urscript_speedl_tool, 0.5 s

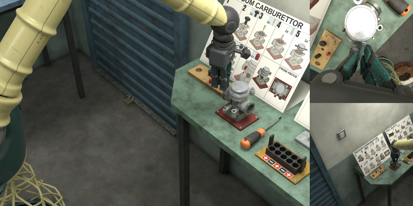R 167 914 1153, -1 100 0, -52 0 -85, 8. Camera 1051, -3 65 76, 100 5 0

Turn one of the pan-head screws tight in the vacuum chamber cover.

speedl(in_tool([0.005, 0.009, -0.001, 0.00, 0.00, -0.60]), a=5)
rq_move(203)
